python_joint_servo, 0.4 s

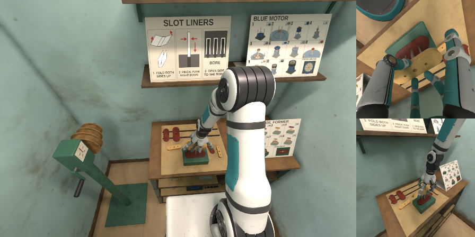R joints -2 33 125 6 13 -5, 513 22 995, 16 3 -99, 99 1 16, 40, tips 0 -28 146, 94 -30 144, 18 22 146, -18 22 146, -89 -29 145. Torso joints 860. Base. Camera 21 181 1805, 67 -5 -74, -7 -100 0
arm.servo_j([-0.033, 0.569, 2.185, 0.103, 0.224, -0.081])
arm.gripper.move(0.040)
arm.move_thumb(0.000, -0.028, 0.146)
arm.move_index(0.094, -0.030, 0.144)
arm.move_middle(0.018, 0.022, 0.146)
arm.move_ring(-0.018, 0.022, 0.146)
arm.move_little(-0.089, -0.029, 0.145)
torso.move(0.860)
base.move(0.000, 0.000, 0.000)

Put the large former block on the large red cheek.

arm.servo_j([-0.033, 0.594, 2.179, 0.113, 0.206, -0.091])
arm.gripper.move(0.025)
arm.move_thumb(0.000, -0.013, 0.139)
arm.move_middle(0.015, 0.009, 0.140)
arm.move_ring(-0.015, 0.009, 0.140)
